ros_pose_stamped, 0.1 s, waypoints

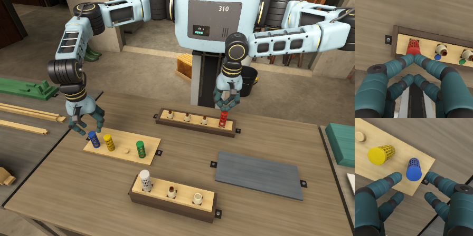R 550 -345 89, 0 0 -100, 46 -89 0, 34, tips 19 -25 131, 19 25 131, -19 25 131, -19 -25 131. L 349 97 115, 0 0 -100, 18 -98 0, 0, tips 19 6 131, 19 -7 131, -19 -7 131, -19 7 130. Base. Camera 946 75 598, -70 -19 -69, -25 97 -1
right_pose: {position: {x: 0.5498, y: -0.3448, z: 0.0893}, orientation: {x: -0.972, y: -0.236, z: 0.000, w: 0.002}}
right_gripper: {position: 0.0338}
right_thumb: {thumb_x: 0.0186, thumb_y: -0.0249, thumb_z: 0.1310}
right_index: {index_x: 0.0186, index_y: 0.0252, index_z: 0.1314}
right_middle: {middle_x: -0.0186, middle_y: 0.0254, middle_z: 0.1310}
right_ring: {ring_x: -0.0186, ring_y: -0.0248, ring_z: 0.1313}
left_pose: {position: {x: 0.3490, y: 0.0966, z: 0.1154}, orientation: {x: 0.996, y: 0.091, z: 0.001, w: 0.001}}
left_gripper: {position: 0.0000}
left_thumb: {thumb_x: 0.0186, thumb_y: 0.0063, thumb_z: 0.1308}
left_index: {index_x: 0.0186, index_y: -0.0066, index_z: 0.1308}
left_middle: {middle_x: -0.0186, middle_y: -0.0066, middle_z: 0.1306}
left_ring: {ring_x: -0.0186, ring_y: 0.0066, ring_z: 0.1305}
base: {forward: 0.0000, left: 0.0000, turn_left: 0.000}

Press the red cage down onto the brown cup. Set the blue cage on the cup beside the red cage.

right_pose: {position: {x: 0.5501, y: -0.3446, z: 0.0790}, orientation: {x: -0.972, y: -0.236, z: 0.000, w: 0.002}}
right_gripper: {position: 0.0266}
right_thumb: {thumb_x: 0.0186, thumb_y: -0.0210, thumb_z: 0.1310}
right_index: {index_x: 0.0186, index_y: 0.0203, index_z: 0.1314}
right_middle: {middle_x: -0.0186, middle_y: 0.0215, middle_z: 0.1311}
right_ring: {ring_x: -0.0186, ring_y: -0.0199, ring_z: 0.1313}
left_pose: {position: {x: 0.3483, y: 0.0974, z: 0.1054}, orientation: {x: 0.996, y: 0.093, z: 0.001, w: 0.000}}
left_thumb: {thumb_x: 0.0186, thumb_y: 0.0041, thumb_z: 0.1299}
left_index: {index_x: 0.0186, index_y: -0.0026, index_z: 0.1290}
left_middle: {middle_x: -0.0186, middle_y: -0.0029, middle_z: 0.1291}
left_ring: {ring_x: -0.0186, ring_y: 0.0029, ring_z: 0.1291}
base: {forward: -0.0002, left: -0.0002, turn_left: 0.000}
